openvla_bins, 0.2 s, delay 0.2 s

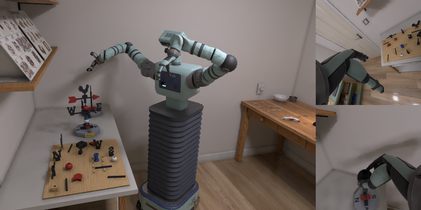R -529 -279 1900, -67 73 16, -16 -35 92, 23, tips 14 14 104, 12 61 105, 5 38 56. L 33 -150 1302, -4 94 34, 63 -25 74, 81, tips 13 10 103, 18 -89 104, 3 -90 105. Base. Camera 807, 4 -94 -34

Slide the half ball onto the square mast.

128 128 128 128 128 128 26 128 128 128 128 128 128 128 128 128 128 128 128 128 128 128 255 128 128 128 128 128 128 128 128 128 119 117 128
